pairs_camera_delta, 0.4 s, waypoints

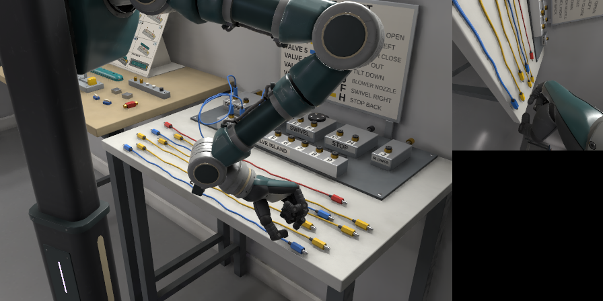R 130 162 886, 48 87 -11, 73 -33 59, 10, tips 18 29 106, 18 65 108, 6 43 74, -10 40 66, -21 39 60. Base. Camera 600, -2 -89 -46

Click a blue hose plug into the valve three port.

position x=+16 y=+24 z=+17 rotation rx=-0.5 ry=+0.2 rz=-0.4 thumb thumb_x=+0 thumb_y=+0 thumb_z=+0 index index_x=+0 index_y=+0 index_z=+0 middle middle_x=+0 middle_y=+0 middle_z=+0 ring ring_x=+0 ring_y=+0 ring_z=+1 little little_x=+0 little_y=+0 little_z=+1 | base forward=+0 left=+0 turn_left=+0.0
